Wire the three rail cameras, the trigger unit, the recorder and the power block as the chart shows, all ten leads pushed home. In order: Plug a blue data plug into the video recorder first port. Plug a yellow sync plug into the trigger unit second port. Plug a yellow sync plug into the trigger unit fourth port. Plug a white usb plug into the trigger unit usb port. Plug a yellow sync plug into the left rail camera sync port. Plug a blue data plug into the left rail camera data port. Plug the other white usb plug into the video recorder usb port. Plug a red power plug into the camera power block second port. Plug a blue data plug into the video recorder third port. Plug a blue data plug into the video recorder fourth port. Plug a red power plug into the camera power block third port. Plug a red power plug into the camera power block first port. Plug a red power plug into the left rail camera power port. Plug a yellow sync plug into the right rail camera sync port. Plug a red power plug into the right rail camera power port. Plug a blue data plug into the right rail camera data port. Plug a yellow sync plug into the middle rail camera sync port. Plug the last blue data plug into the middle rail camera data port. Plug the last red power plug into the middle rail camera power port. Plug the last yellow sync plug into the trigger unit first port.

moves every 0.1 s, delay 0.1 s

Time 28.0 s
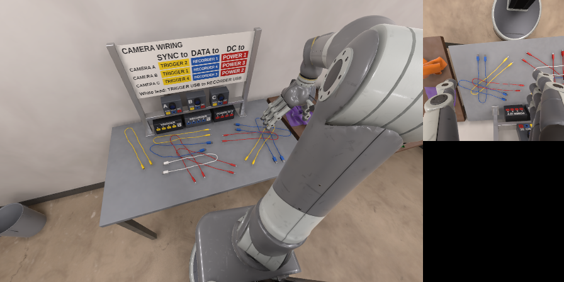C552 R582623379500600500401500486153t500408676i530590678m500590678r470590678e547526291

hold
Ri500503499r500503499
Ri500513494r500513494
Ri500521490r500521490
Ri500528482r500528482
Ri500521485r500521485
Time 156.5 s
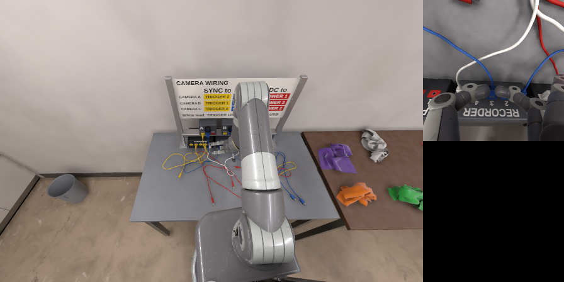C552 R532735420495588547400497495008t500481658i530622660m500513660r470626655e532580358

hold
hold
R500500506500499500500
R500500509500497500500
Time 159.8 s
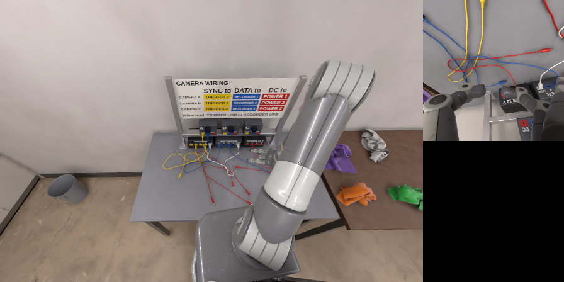C552 R592710375510592538407495537029t500473658i530625657m500525661r470625657e571551327

R514496494499503500500
R507498497
R502500500500501500500
hold
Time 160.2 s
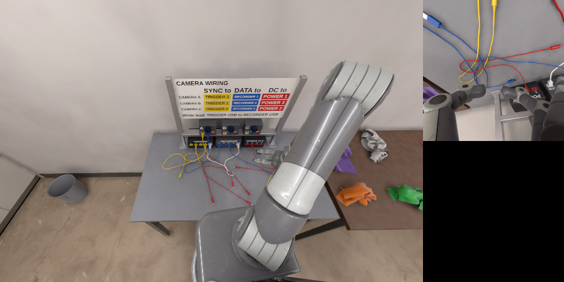C552 R598709373511592537409495541029t500473658i530625657m500525661r470625657e573550325

hold
hold
R503501496500505500500
R507503492500511500500
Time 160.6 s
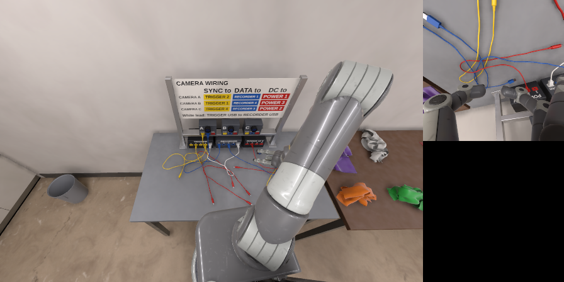C552 R598709372512592536410495542029t500473658i530625657m500525661r470625657e572550326

R511505487501517500500
R515507482501523500500
R518508480501528499500
R520509479500530499500
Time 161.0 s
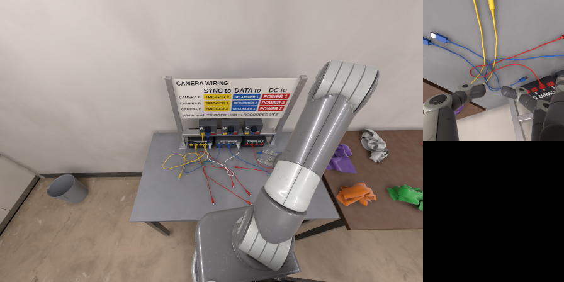C552 R604712366522592532426494567029t500473658i530625657m500525661r470625657e567553331

R520509479500530499500
R521509479501530498500
R521509478500530498500
R521509479500530499500
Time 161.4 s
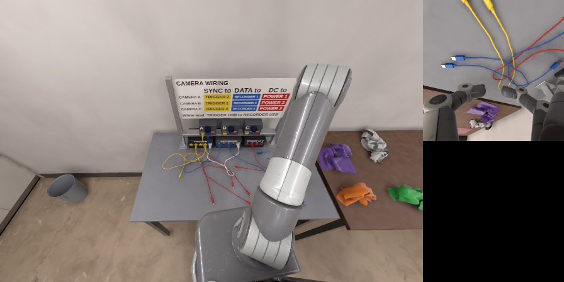C552 R613716356535591520465493593029t500473658i530625657m500525661r470625657e563558339

R521509479500530499500
R521509479500530498500
R521509480500530498500
R521509480499530498500
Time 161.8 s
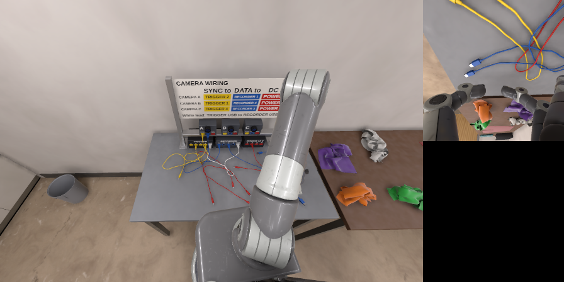C552 R623720346542591502511493599029t500473658i530625657m500525661r470625657e559566346

R521509479499530498500
R520510480500530499500
R518513483500529499500
R515516487499526499500e485542523
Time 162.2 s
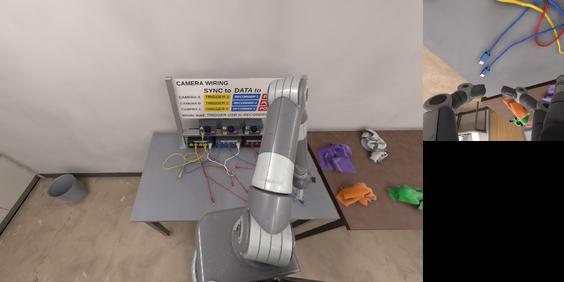C552 R632724336539590482555492583029t500473658i530625657m500525661r470625657e556578354

R509519493499522499500e485545521
R503521498499518499500e491539515
R501518499499513500500e495529510
R501513499500508500500e497520506
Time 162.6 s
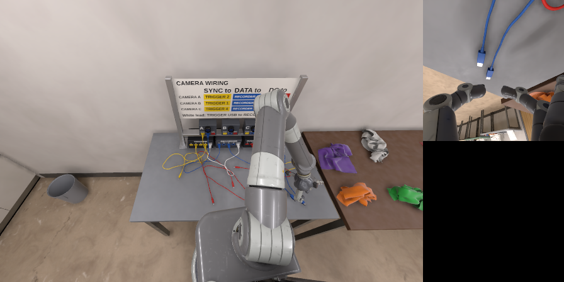C552 R635733333532590469579493561029t500473658i530625657m500525661r470625657e551595361

R500507500500504500500e498511503
hold
hold
hold
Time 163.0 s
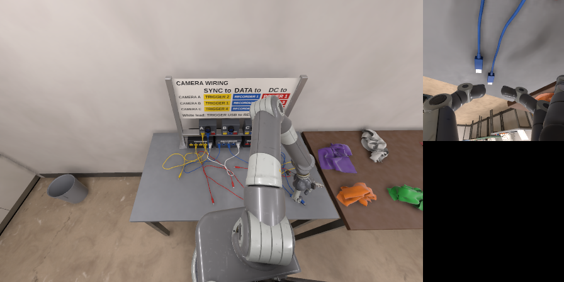C552 R636735333530590467582493557029t500473658i530625657m500525661r470625657e551598362

hold
R503506494501500499500t500504500m500496500
R506513489t500504498i500498502m500492497r500498502
R506517490t500503500i500499500m500496500r500499500
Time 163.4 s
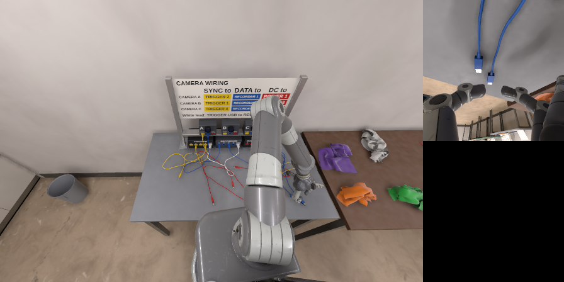C552 R637737331531589468582492557026t500474658i530625657m500524661r470625657e554599362

R504518495t500505498i500498501m500491496r500498501
R499515500t500511495i500496504m500484491r500496504
R496511505t500500499i500503497m500498499r500503497
R495505509t500498501i500505496m500506503r500505496
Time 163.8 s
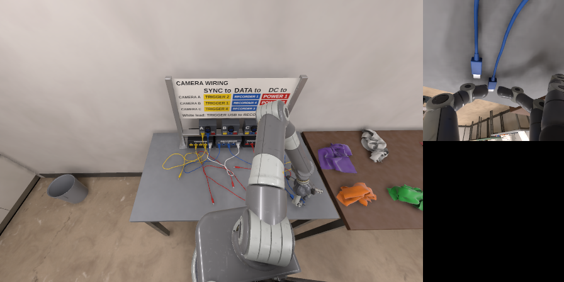C552 R637744330531590468582492557006t500481655i530619662m500511655r470619662e556605362

R494502509t500495503i500505495m500512507r500505495
R495502506m500513507
Rm500509505r500501499
Rm500508505
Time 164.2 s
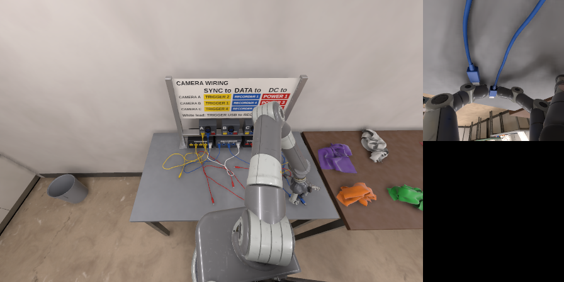C552 R635745333531589468582491557019t500478658i530624657m500520658r470624657e554605363

Rm500503502
Rm500498499
Rt500506500m500493498
R500500500t500505500
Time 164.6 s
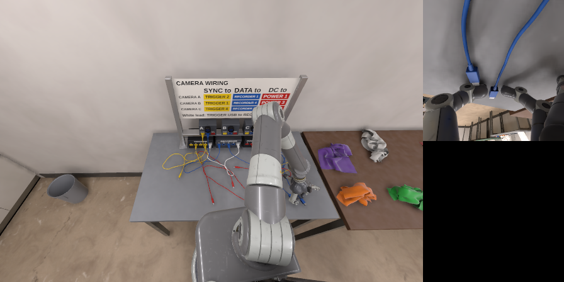C552 R635745333531590468582492557023t500477658i530625657m500523661r470625657e554605363

Rm500494499
Rt500503500m500495500
Rm500495500
Rt500503500m500495500
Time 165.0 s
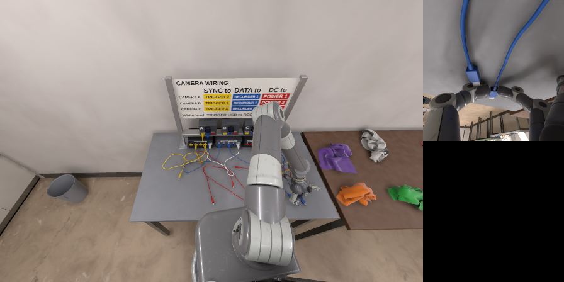C552 R635745333531590468582492557011t500482658i530625657m500516660r470625657e554605363

Rt500503500m500495500
Rt500503498i500499501m500493496r500499501
Rt500510493i500496504m500482488r500493506
Rt500516488i500493506m500473480
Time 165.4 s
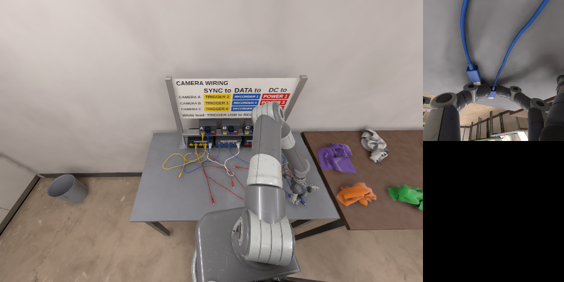C552 R635745333531590468582492557009t500483659i530624657m500514661r470624657e554605363

Rt500518487i500493506m500472479r500492506
Rt500519487i500492506m500470479r500492506
Ri500492506r500492506
Ri500492506r500492505
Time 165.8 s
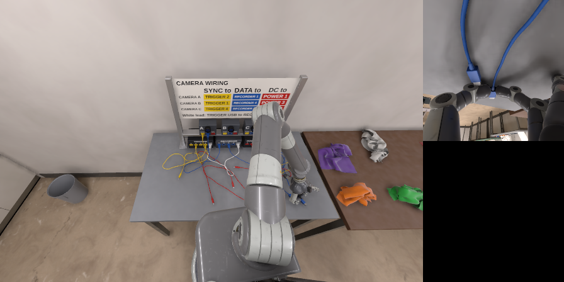C552 R635745333531590468582492557008t500483659i530618663m500514660r470615665e554605363

Ri500492506r500492505
Ri500492505r500492505
Ri500492505r500492505
Ri500492505r500492505
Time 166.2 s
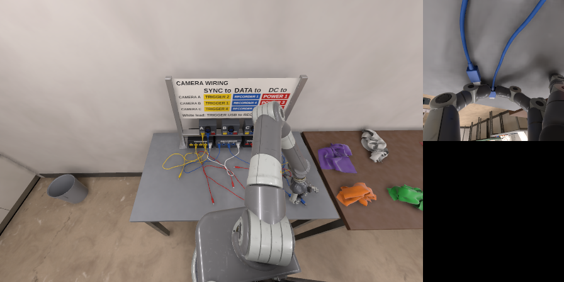C552 R635745333532590469582491557008t500483659i530615665m500514660r470605671e554605363

hold
Rt500520486i500508494r500510494
Ri500516487r500517489
Rr500517489
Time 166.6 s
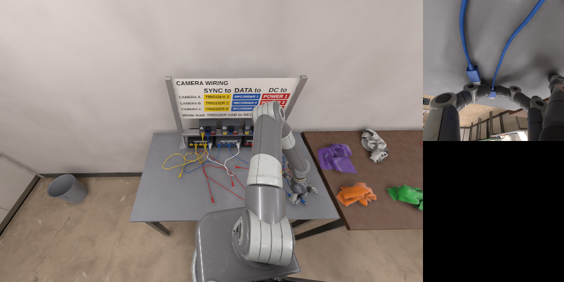C552 R635745333532590469582491557008t500483659i530616664m500514660r470604672e554605363

Ri500513488r500515488
Ri500503497r500513489
Ri500498502
Ri500497503
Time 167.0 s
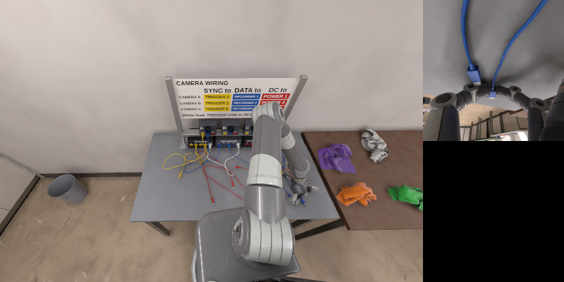C552 R635745333531590468582492557008t500483659i530630652m500514660r470623658e554605363

hold
hold
hold
R500492497500502500500
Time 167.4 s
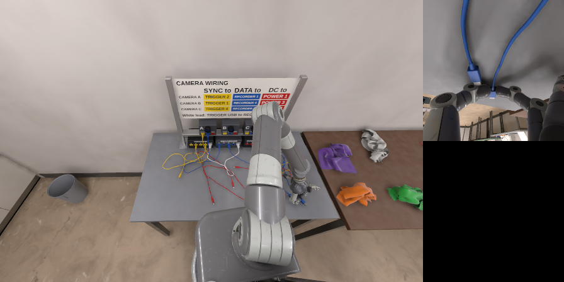C552 R635745333531590468582492557008t500483659i530626656m500514660r470626655e554605363

R500482494500504500500
R498469489500509500500
R495460483500516501500
R487459477500523501500
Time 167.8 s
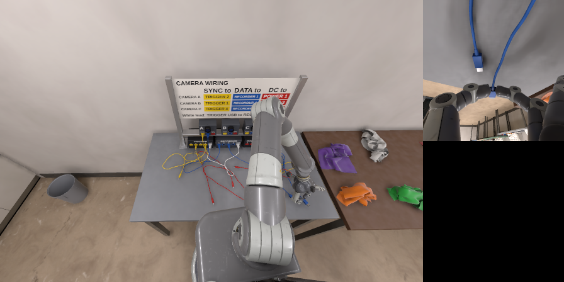C552 R634733328526590464589492544008t500483659i530626656m500514660r470626655e551597362

R481462473500528501500
R477465472499530501500
R475468474499531502500
R473473479499531502500e494492498
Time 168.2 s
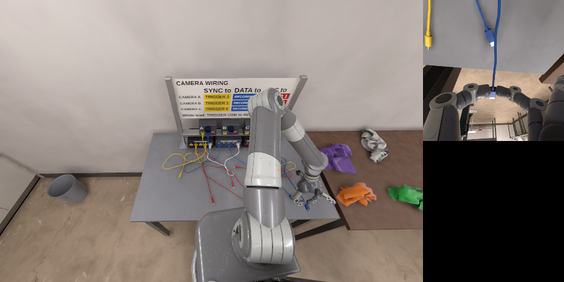C552 R624717316507590458600493501008t500483659i530626656m500514660r470626655e547588360

R471477486499531502500
R467481496499531502500
R464485505500531502500
R461490513500530502500
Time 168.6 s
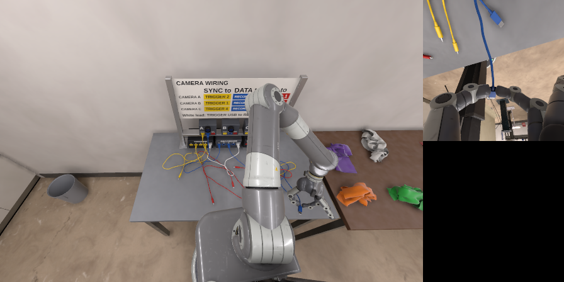C552 R609708314486590460589494456008t500483659i530626656m500514660r470626655e543584359

R458495520500530502500
R456498526500531502500
R455499530500531502500
R455500531501530502500e479499500
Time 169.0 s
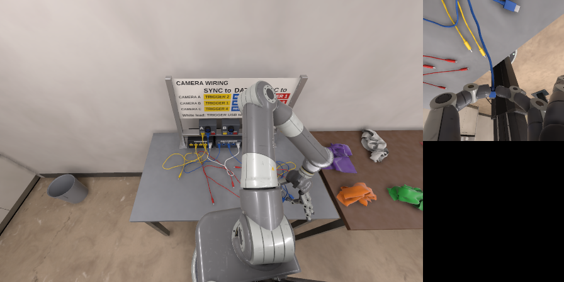C552 R589707325468590471560496420008t500483659i530626656m500514660r470626655e535583359

R456501532501531501500
R459503532501531501500
R461504533502531501500
R464505534502531501500
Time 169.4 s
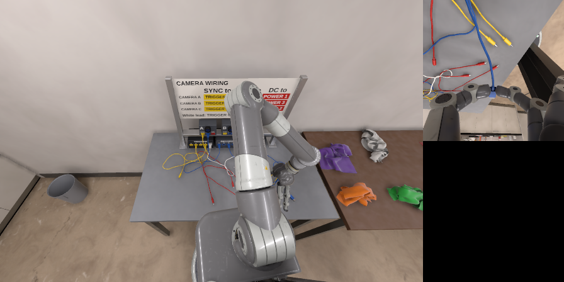C552 R571708339458590490517497402008t500483659i530626656m500514660r470626655e524583358

R467507534501531501500
R470509535501531501500
R472510536502531500500
R475512535502530500500e462517495
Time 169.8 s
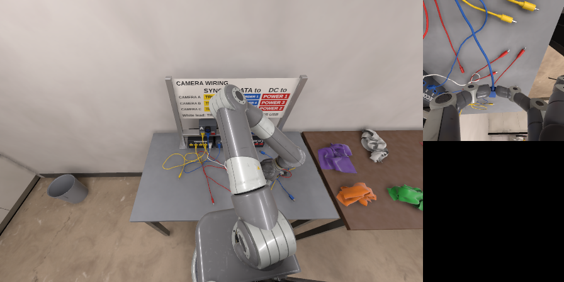C552 R557712355458590511470498405008t500483659i530626656m500514660r470626655e510587357

R478513536502530500500e459521493
R481515538501531500500
R484516539501531499500
R486517539502531499500
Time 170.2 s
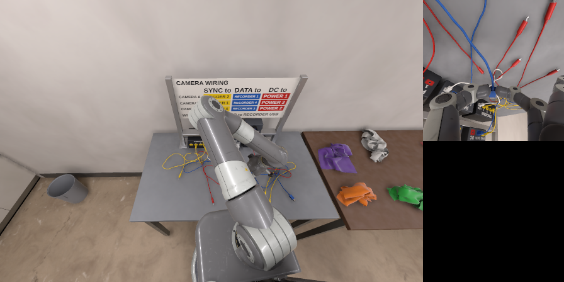C552 R549718372468590529430499428008t500483659i530626656m500514660r470626655e492596353

R486518539502531499500
R487518539501531499500
R487518540501530499500
R487519542501527498500e471520480
